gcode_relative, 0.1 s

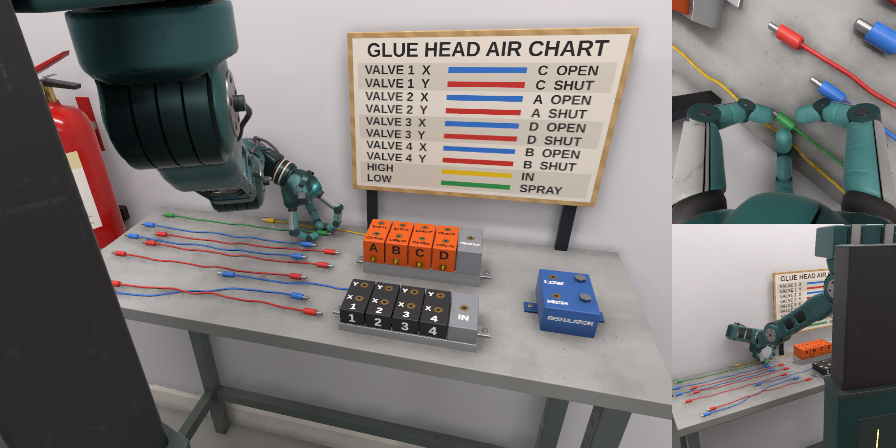R 541 180 4, 11 -40 -91, -24 88 -42, 22, tips 0 -22 137, 20 11 136, -11 6 129. Base. Camera -193 -362 534, 72 50 -48, 54 -84 -5

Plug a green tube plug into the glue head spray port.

G91 G1 X0.0 Y0.0 Z0.0 A0.0 B0.0 C0.0 S40.3
M100 (middle) -2.6 1.4 0.9
